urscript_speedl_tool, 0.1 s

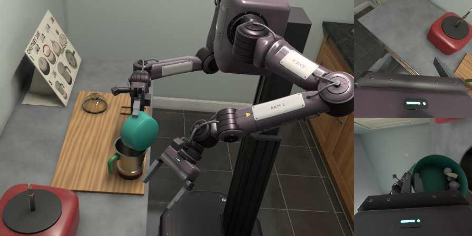R -52 866 1146, -1 4 -100, 2 100 4, 7. L 38 884 831, -55 71 -44, -62 0 79, 110. Base. Camera 1148, 6 60 80, 99 -10 0

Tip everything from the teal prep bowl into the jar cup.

speedl(in_tool([0.046, 0.015, -0.037, 0.44, 0.01, 0.37]), a=5) # right
rq_move(255) # right
speedl(in_tool([0.000, 0.000, 0.000, 0.00, 0.00, 0.00]), a=5) # left
rq_move(0) # left
set_base([0.000, 0.000, 0.00])
